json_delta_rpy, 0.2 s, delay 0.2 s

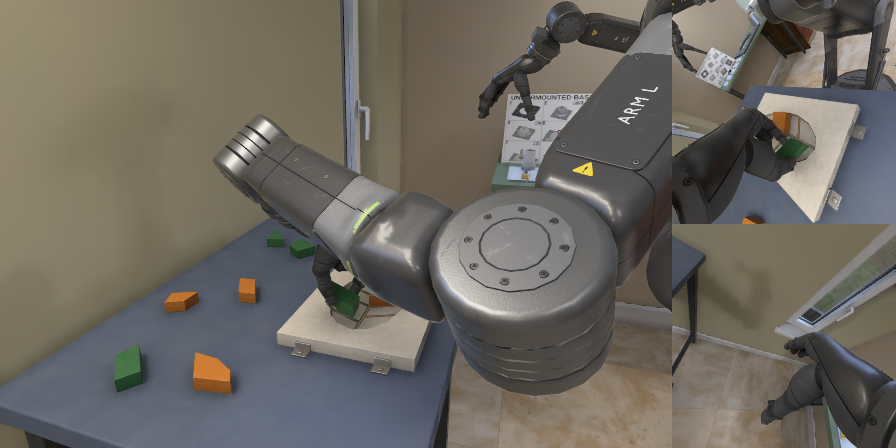R 314 -429 1068, 0 0 -100, 98 -17 0, 96, tips 15 -12 123, 21 106 124, 4 106 125, -13 107 122, -28 104 102. L 363 274 914, 11 -8 -99, 43 90 -2, 10, tips 15 -29 124, 15 -65 125, 7 -45 62, -10 -43 56, -22 -42 51. Camera 84 748 1201, 49 -81 -33, -86 -51 -3

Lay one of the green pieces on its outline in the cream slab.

{"right": {"position": {"x": -0.2, "y": -0.1, "z": 0.0}}, "left": {"position": {"x": -1.4, "y": -0.1, "z": -1.5}, "rotation": {"roll": -2.6, "pitch": -7.0, "yaw": 1.4}, "grip": 0.00}}
